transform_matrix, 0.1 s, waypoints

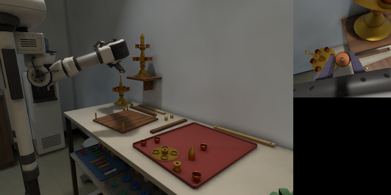R 775 178 281, 70 -3 -71, -5 -100 0, 38. Base. Camera 58 -953 387, 62 75 -22, 77 -64 -1
matrix: 0.711 -0.046 0.702 0.775 -0.035 -0.999 -0.031 0.178 0.702 -0.003 -0.712 0.281; gripper: 0.038
base: 0.000 0.000 0.000

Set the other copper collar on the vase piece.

matrix: 0.704 0.027 0.709 0.791 0.018 -1.000 0.020 0.243 0.709 -0.001 -0.705 0.281; gripper: 0.027
